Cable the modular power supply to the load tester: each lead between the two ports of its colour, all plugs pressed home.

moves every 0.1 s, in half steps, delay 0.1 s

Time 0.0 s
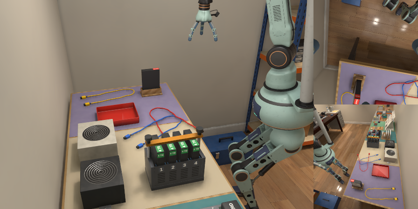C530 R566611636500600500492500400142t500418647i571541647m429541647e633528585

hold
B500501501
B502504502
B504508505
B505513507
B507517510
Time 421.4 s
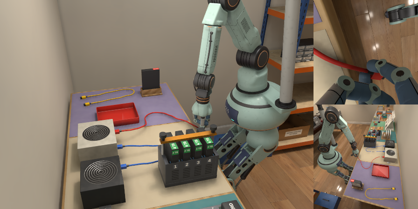C530 R551689522499600500586500449017t500529603i511504648m491503648e569544542

Ri482500490m511503493
hold
hold
hold
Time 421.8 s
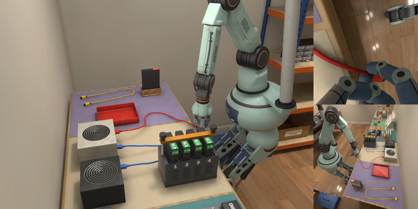C530 R551689522499600500586500449018t500529603i508506646m488506646e568544542

Ri495495497m509496497
Ri491492495m514494496
Ri487489492
Ri482489489
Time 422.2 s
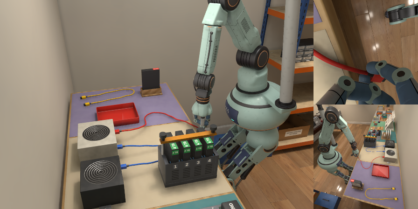C530 R551689522499600500586500449017t500529602i510503647m490502647e568544542

Ri477492486m512497495
Ri474496484
hold
hold
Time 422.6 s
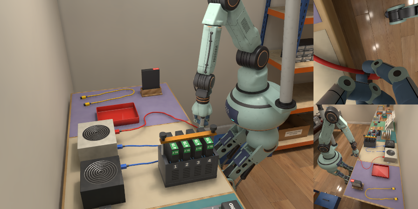C530 R551689522499600500586500449016t500528603i506498645m487499648e569544542

hold
hold
R498476499
R497452497502502501500
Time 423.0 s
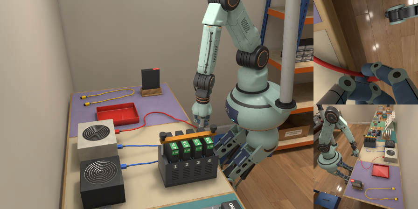C530 R551689522499600500586500449015t500529602i504499644m485499648e570543544

R494446494501514498500
R489452490501530498500
R487460487501546498500
R487466487498554499500
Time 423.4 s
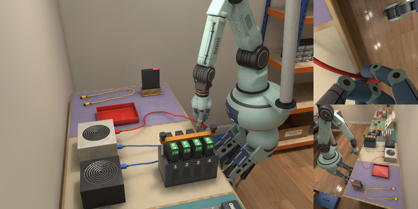C530 R549678520500600500577500436015t500529602i502499642m484499649e577537549

R485472487498558499500
R480476483499558497500
R477480480499560497500
R477484480498558499500
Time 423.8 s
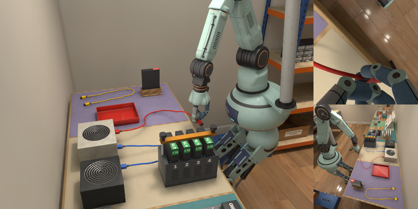C530 R546672517501600499542499409014t500529603i501499642m484499649e579536550

R477488480498558499500
R475490479498558499500
R473492479497558501500
R474492477497558501500
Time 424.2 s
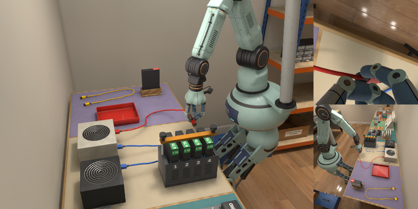C530 R541669512500600498499498400014t500529602i501499642m484499649e577537549

R475492475497560501500
R473492474497560501500
R473492474498558499500
R473492472498558499500
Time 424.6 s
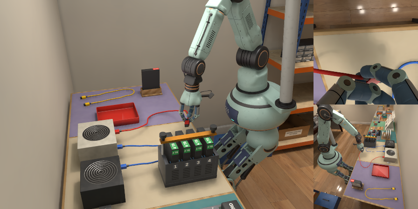C530 R535667507498600497456496410014t500528603i501499642m484499649e576538547

R473494472497556501500
R471494474499552502500
R470492475499540502500
R473494479497528501500
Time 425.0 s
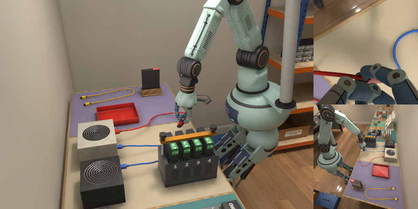C530 R528666501496600497424495435014t500529602i501499642m484499649e573541544

R483496488497516501500
R495498496500506500500
hold
R500500500
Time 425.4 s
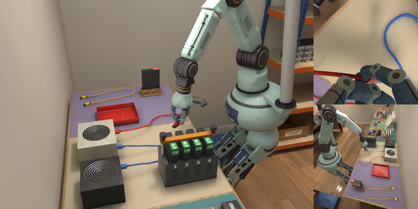C530 R525665499496600497418495443014t500529602i501499642m484499649e572541543

B501500500
B510501500
B525503500
B538504500
